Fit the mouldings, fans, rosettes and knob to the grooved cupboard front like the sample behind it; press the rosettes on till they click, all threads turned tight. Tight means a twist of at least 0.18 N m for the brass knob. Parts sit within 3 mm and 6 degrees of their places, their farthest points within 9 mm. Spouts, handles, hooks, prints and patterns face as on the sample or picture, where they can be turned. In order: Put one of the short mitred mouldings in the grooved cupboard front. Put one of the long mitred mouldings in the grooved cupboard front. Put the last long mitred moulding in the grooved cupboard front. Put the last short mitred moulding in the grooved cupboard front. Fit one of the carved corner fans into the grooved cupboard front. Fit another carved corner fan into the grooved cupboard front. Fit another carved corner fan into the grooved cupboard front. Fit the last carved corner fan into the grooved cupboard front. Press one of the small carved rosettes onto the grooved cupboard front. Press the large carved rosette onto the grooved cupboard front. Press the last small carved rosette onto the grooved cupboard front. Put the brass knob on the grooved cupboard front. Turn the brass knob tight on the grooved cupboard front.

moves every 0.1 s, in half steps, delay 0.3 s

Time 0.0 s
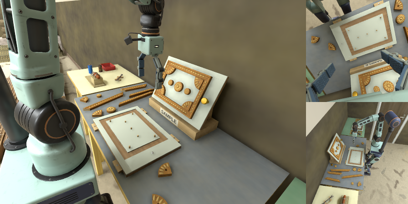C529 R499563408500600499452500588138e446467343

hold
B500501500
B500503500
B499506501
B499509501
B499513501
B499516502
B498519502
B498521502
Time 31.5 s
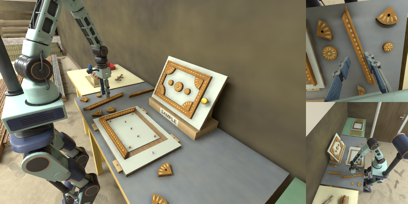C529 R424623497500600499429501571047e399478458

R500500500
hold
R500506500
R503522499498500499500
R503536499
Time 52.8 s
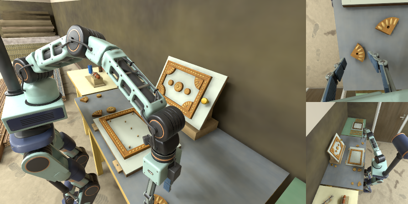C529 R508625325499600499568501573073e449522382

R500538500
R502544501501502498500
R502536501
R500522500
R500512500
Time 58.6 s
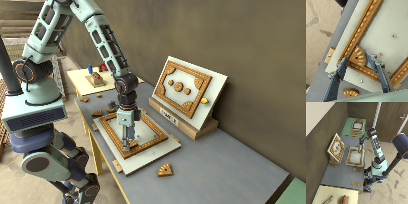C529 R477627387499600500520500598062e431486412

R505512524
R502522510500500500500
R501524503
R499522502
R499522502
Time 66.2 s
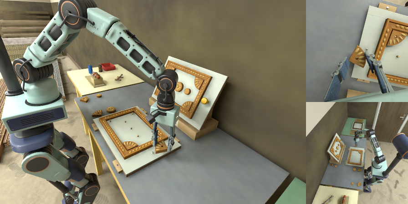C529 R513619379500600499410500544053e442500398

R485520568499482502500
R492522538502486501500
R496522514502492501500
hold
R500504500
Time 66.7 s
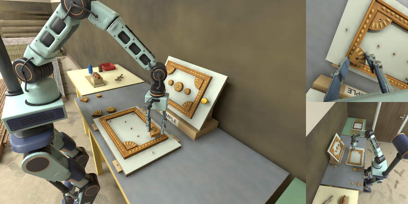C529 R507622405499600499403500523053e440495409

hold
hold
R502504501500498500500
R502506501
R502508501
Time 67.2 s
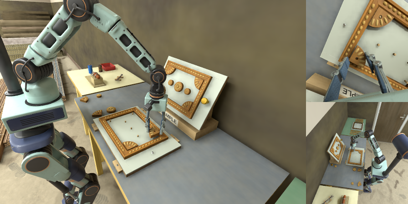C529 R506625407499600500402499520053e441496409

R500506500
R500508500
R500510500
R500512500
R500512500
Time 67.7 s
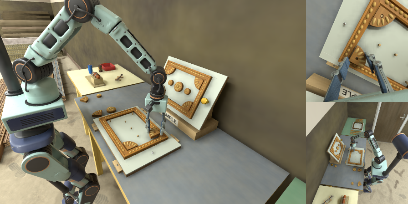C529 R507626407499600500402499519053e442497409

R500512500
hold
hold
R500500500
hold
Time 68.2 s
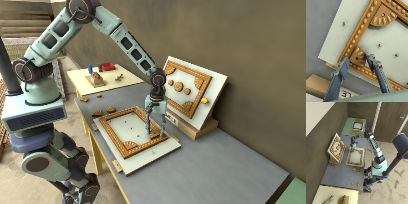C529 R507628407499600500402499519053e443498409

hold
hold
R500502500500500500510
R500502500500500500509
hold
hold
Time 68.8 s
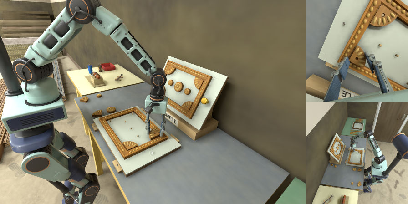C529 R507628407499600500402499519053e443498409

R500498500
R500490500
R498480499
R477482503
R452492510
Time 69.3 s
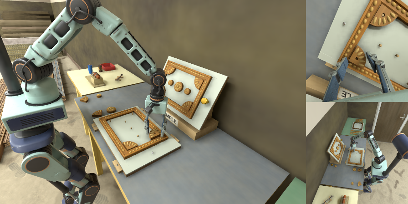C529 R507628407499600500402499519062e443498409

R451502511
R468508508503500499500
R484516502502500501500
R494522499
R499522502
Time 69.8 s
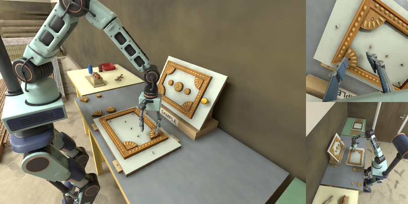C529 R499625409500600499402500519062e438492409

R497522501
R495520502
R492520503
hold
hold
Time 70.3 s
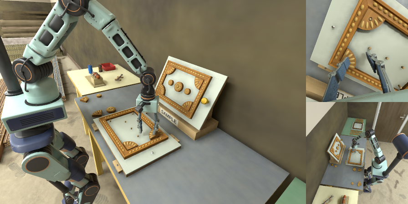C529 R498628409502600500402502519061e438492409

R492506503502500505500
R495496502501500503500
R503488499500500500500
R505486498
R503490499500500500500
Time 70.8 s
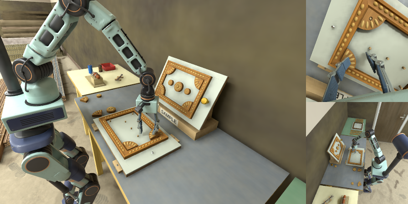C529 R498629409502600500402502519060e438492409

hold
hold
hold
R514502498499500502460
R528502495501500503460
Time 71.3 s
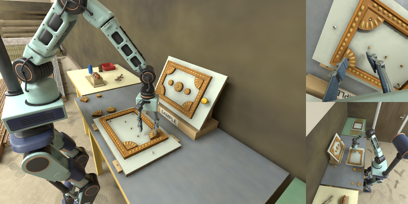C529 R498626409502600500402502519062e437491409

R536504494501500503460
R534502493501500503460
R527502494501500503460
R519504495500500500470
R512506499
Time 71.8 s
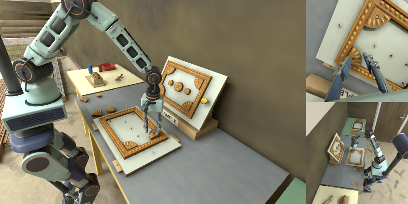C529 R504627408500600500402500519037e440494409

R504512502500500500500
R500518500
R496524500
R494526499
R494528499
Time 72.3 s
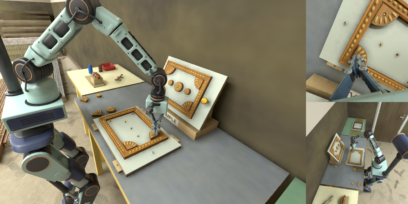C529 R508628407500600500402500519000e443498408

R494522499
hold
hold
hold
hold
R503502499500500500500
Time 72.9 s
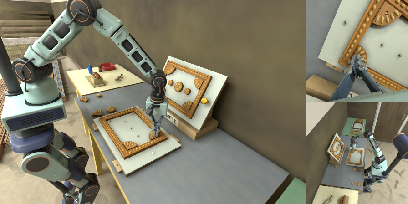C529 R508630407500600500402500519000e444499408

hold
hold
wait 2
R495482502500500500540
R489462506500500500540
R466458522498502499540
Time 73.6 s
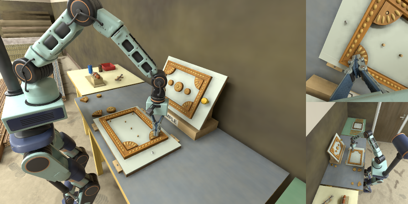C529 R508630407500600500402500519000e444499408

R437470540497506501540
R415482554497510503540
R400492563495512502539
R395500565494514504500
R395502565494514504500
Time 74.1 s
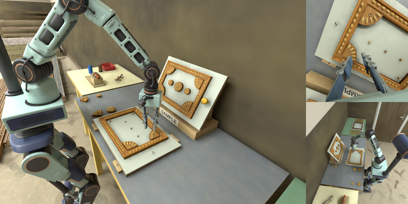C529 R498622413500600499403500522040e437491411

R392502566494514504500
R391502568494514504500
R395502565496514505500
R395502565496514505500
R395502565496514505500
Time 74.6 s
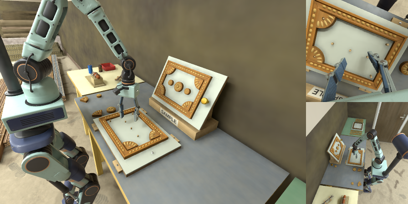C529 R469622431498600493406501535072e423480425

R394504567495514507500
R394504567495514507500
R397504566496514505500
R410506555496512505500
R431510542498510505500
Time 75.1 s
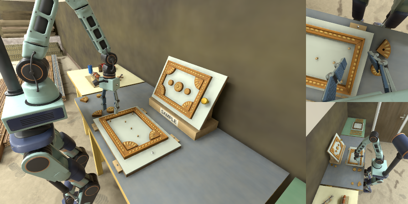C529 R440622448494599488412500547072e410474436

R459514528
R481514513500504504500
R493510506
hold
R500500500500500500500
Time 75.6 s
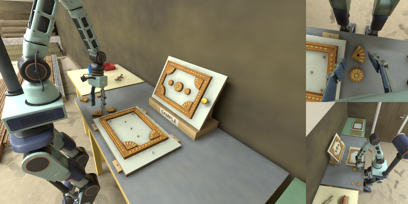C529 R421624459491598485416500554072e403474444

hold
hold
R503516499500502500500
R503534499500504500500
R500540500
R500536500
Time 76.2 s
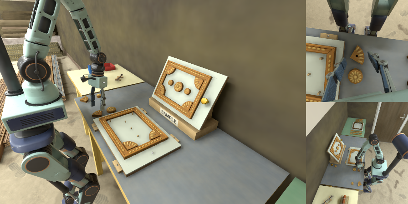C529 R421625460490598485416500555072e405475446

R500524500
R502514501
hold
R500502500
hold
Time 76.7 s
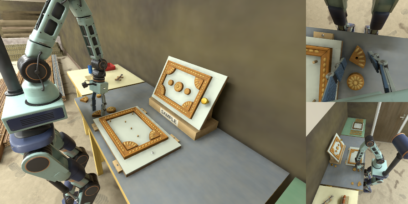C529 R421634460489598485417500556072e412480452

hold
R500500500500500500471
hold
hold
hold
hold
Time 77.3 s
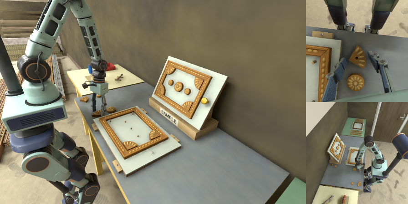C529 R421635460489598485417500556069e412481453

hold
hold
hold
R500492500
R500482500
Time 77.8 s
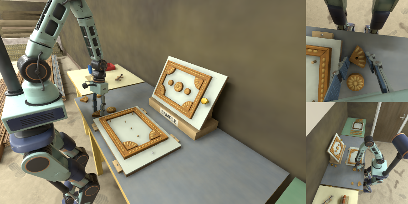C529 R421635460489598485417500556053e412481453

R500468500500492500500
R503454499500478500500
R517450496500460500500
R539452495500444500500
R559464495498434499500
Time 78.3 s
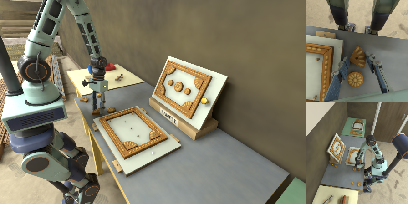C529 R422630460490598485415500552053e409478450

R570476494498432499500
R573488493500432500500
R575494494500430500500
R575498494499430497500
R575500494499430497500
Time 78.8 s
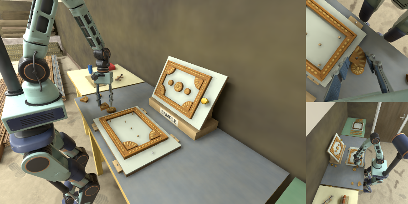C529 R435620459499598482400499499053e404473441

R575500494500430500500
R574502495500430500500
R572504495501430498500
R572506495501430498500
R563512495500436500500
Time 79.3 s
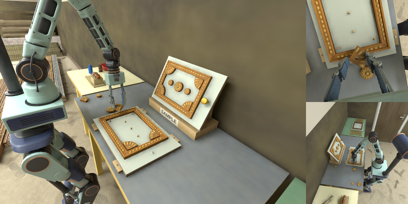C529 R455619457509599486422498438053e411475438

R550518496498444499500
R532520497499456497500
R511516500501470498500
R500512500500484500500
R498506499500494500500
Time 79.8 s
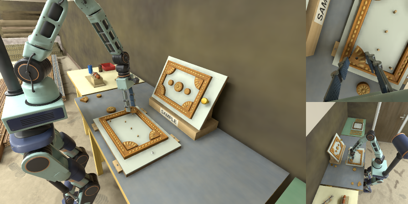C529 R472623456516599494470499405053e422480431

hold
hold
hold
R502506501
R502510501
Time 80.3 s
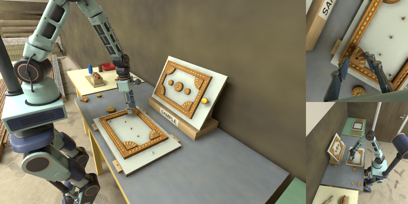C529 R473625456517599496481499402053e424481430

R502512501
R500510500500498500500
R500510500
R500510500
hold
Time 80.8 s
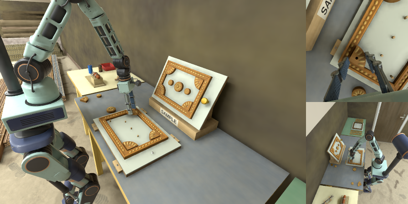C529 R473627456516599496481499402053e425482431

hold
hold
R500500500
hold
hold
hold
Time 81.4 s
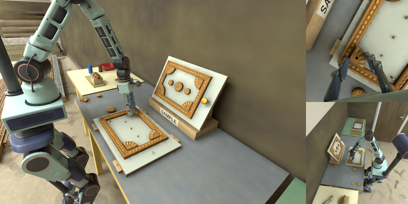C529 R473628456517599496482499402053e426483432

R500500500500500500510
R500500500500500500509
hold
hold
R500498500
R500490500
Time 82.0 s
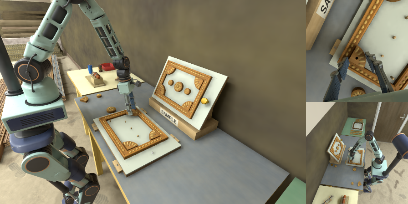C529 R473628456516599496482499402060e426483432

R500484500
R500482500
R500486500
hold
hold
